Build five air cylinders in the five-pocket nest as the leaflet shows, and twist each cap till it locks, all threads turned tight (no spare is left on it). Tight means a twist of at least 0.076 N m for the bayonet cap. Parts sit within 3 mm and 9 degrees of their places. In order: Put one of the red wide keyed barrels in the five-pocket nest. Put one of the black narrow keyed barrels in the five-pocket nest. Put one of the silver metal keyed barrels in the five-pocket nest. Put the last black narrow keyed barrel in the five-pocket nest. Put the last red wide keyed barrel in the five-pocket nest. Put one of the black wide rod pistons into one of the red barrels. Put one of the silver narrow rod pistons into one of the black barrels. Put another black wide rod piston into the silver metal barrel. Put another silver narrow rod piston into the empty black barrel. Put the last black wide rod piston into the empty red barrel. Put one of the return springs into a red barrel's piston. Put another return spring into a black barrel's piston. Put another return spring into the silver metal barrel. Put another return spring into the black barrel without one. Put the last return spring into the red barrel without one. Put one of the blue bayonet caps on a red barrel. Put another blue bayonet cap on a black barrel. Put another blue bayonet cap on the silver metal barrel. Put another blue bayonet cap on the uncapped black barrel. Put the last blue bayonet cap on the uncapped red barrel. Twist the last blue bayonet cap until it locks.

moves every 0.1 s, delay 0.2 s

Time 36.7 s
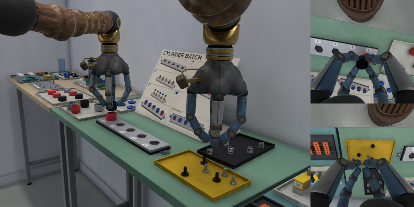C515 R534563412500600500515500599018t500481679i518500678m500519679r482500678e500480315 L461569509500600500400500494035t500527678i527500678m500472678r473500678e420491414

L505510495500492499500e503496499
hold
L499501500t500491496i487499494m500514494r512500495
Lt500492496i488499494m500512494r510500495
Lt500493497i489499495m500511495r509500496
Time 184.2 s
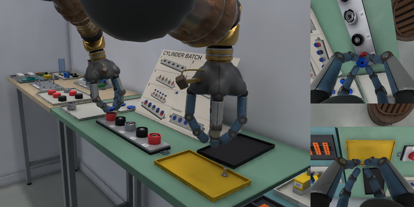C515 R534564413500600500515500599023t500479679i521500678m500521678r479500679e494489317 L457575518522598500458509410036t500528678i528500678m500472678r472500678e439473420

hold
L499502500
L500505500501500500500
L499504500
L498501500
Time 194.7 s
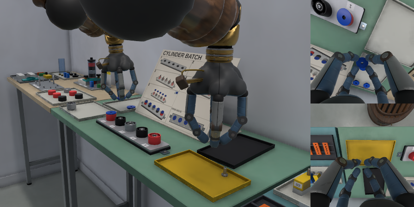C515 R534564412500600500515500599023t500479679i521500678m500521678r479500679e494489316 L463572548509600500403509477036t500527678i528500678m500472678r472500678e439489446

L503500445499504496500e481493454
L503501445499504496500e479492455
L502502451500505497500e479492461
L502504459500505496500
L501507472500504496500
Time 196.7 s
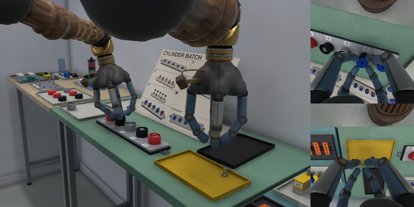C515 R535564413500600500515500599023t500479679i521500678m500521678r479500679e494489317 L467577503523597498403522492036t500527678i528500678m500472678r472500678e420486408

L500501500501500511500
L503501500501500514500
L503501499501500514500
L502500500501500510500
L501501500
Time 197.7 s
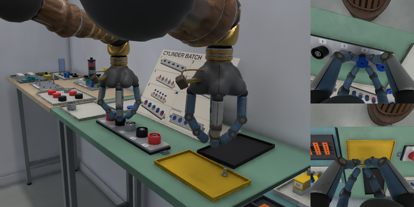C515 R534564413500600500515500599023t500479679i521500678m500521678r479500679e494489317 L468579503500600500400500492036t500528678i528500678m500472678r472500678e424485411

L500501502500503500500i499501500m500503499
L500501502500518500500e495509503
L499501501500533499500
L499501500500542499500
L499501500500546500500e477528510
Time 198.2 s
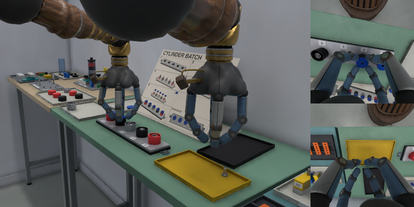C515 R534564413500600500515500599023t500479679i521500678m500521678r479500679e494489317 L468579503499600500400499504036t500528678i528501678m500472678r472500678e423487412

L499501501500542500500
L499501500499535499500
L499501500499521499500
hold
Li497501499m501503499r501498500
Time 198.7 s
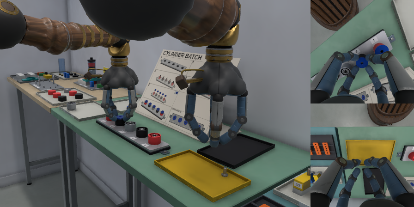C515 R534564413500600500515500599023t500479679i521500678m500521678r479500679e494489317 L468579503500600500431500572036t500528678i529500678m500472678r472501678e411501416

hold
L499500500500501500500t500496498i496502499m501504498r503498499
L499500500500504500500t500494497i492502497m501508496r507499497
L499501500500508500500t500493497
L499501500500512500500e496505504
L499500501500514499500i492502497m502508497
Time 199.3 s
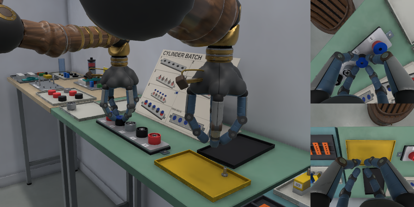C515 R535564413500600500515500599023t500479679i521500678m500521678r479500679e494489317 L468579503500600500437500578035t500527678i528500678m500473677r473500678e409502417

L499500500500510499500m504508497
Li492504497r507496498
hold
hold
Lt500497498i496503498m503504498r503498498
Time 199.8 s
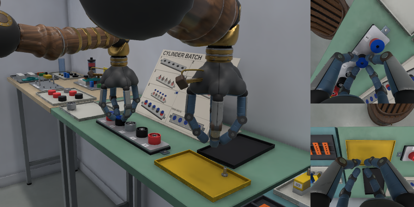C515 R534564413500600500515500599023t500479679i521500678m500521678r479500679e494489317 L468579503500600500450500587035t500527678i527498678m498473678r473502678e407505419

Lt500499500i499500500m499500500r500500499
Lt500501500i501500500m500499500r499500500
Lt500502500i502500500m501498500r498500500
Lt500502500i502501500m501498500r498500500
Lt500503500i503501500m501497500r497500500
Lt500503500i503500500m500497500r497500500
Lt500503500i503500500m501498500r497499500
Lt500503500i503501500m501498500r497499500
Lm502498501r498498501
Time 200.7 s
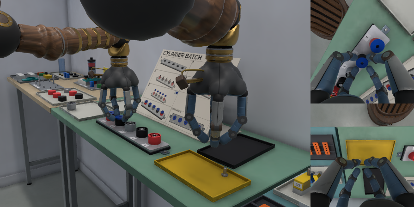C515 R535564413500600500515500599023t500479679i521500678m500521678r479500679e494489317 L468579503500600500451500587043t500531678i531498678m498469678r469502678e407505419

L499496501m501498501r498499501
L499489501m501498501
L496486509500498500500
L492489524500496500500e515499512
L490493538500493500500e521500522
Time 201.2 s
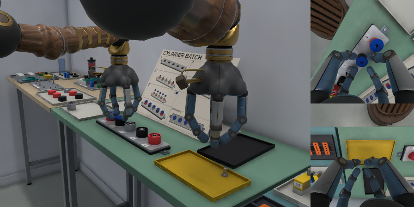C515 R535564413500600500515500599023t500479679i521500678m500521678r479500679e494489317 L468577503500600500451500587048t500534678i534499678m499466679r466501679e407505419

L488496547500490500500e523501530
L487499552500489500500e523501534
L486500552500489500500e522500536
L486499551500488499500e521499536
L487499551501488499500e520498538
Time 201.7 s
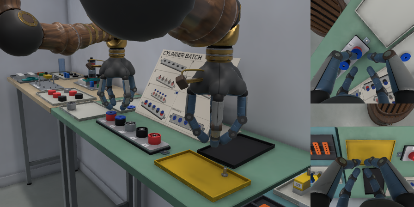C515 R535564413500600500515500599023t500479679i521500678m500521678r479500679e494489317 L463574524500600500439500579049t500534678i534499678m500466679r466501679e417505431

L487499551501489500500e519497539
L487499551501489500500e518495541
L490500552501488499500e518493543
L495500552501488499500e518490545
L505499550501489499500e518486546
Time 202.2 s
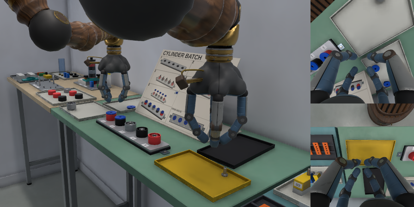C515 R534564413500600500515500599023t500479679i521500678m500521678r479500679e494489316 L456574553499600499423500564049t500534678i534499678m500466679r466501679e428503454

L516499547501489499500e518482546
L527499542502489500500e518479544
L536499537502489500500e517477541
L541499533502488499500e514475542
L542502531502488499500e510475544
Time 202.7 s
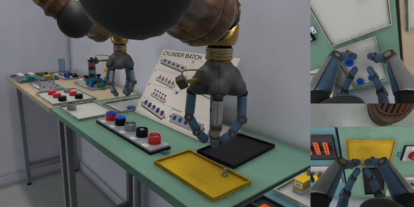C515 R534564413500600500515500599023t500479679i521500678m500521678r479500679e494489316 L462574580499600499411500545049t500534678i534499678m500466679r466501679e439495480

L538507526501489499500
L530514520501489499500
L520516513502490498500
L510515505502492498500
L504510500501495498500
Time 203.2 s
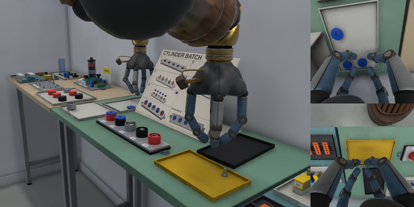C515 R535564413500600500515500599023t500479679i521500678m500521678r479500679e494489316 L482578596498600499403499524049t500534678i534499678m500466679r466501679e442483504

hold
hold
hold
hold
L498505500500499500500
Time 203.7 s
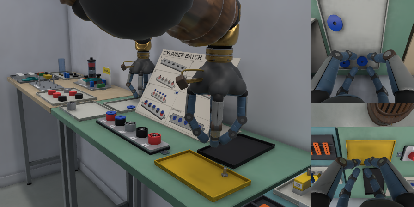C515 R534564412500600500515500599023t500479679i521500678m500521678r479500679e493489316 L485582598500600500401500516049t500534678i534499678m500466679r466501679e441483508

L498510500
L498509500
L498505499
L496502497
L494500496
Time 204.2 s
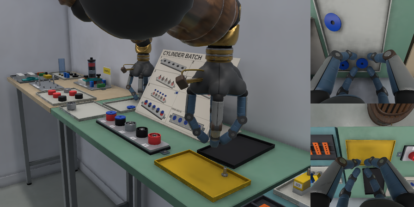C515 R534564413500600500515500599023t500479679i521500678m500521678r479500679e494489316 L485586598500600500401500515049t500534678i534499678m500466679r466501679e439484509

L493500496
L493500496r499499500
hold
hold
L502501502m501499500
